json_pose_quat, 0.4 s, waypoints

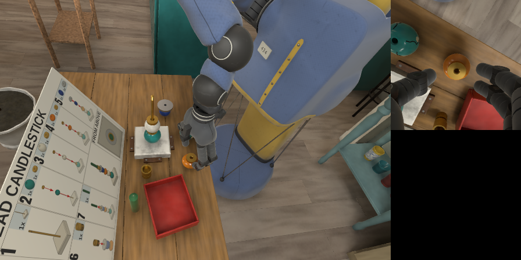R 588 139 71, 0 0 -100, 0 100 0, 60, tips 0 -42 176, 15 40 178, -15 40 178. Camera 862 399 663, -44 -44 -79, -82 54 16
{"arm": {"position": [0.588, 0.139, 0.071], "rotation": [0.002, -0.001, -1.000, 0.000], "gripper": 0.060, "thumb": [0.000, -0.042, 0.176], "index": [0.015, 0.040, 0.178], "middle": [-0.015, 0.040, 0.178]}}

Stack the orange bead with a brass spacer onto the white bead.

{"arm": {"position": [0.588, 0.139, 0.051], "rotation": [-0.014, -0.001, -1.000, -0.001], "thumb": [0.000, -0.041, 0.176], "middle": [-0.015, 0.041, 0.179]}}
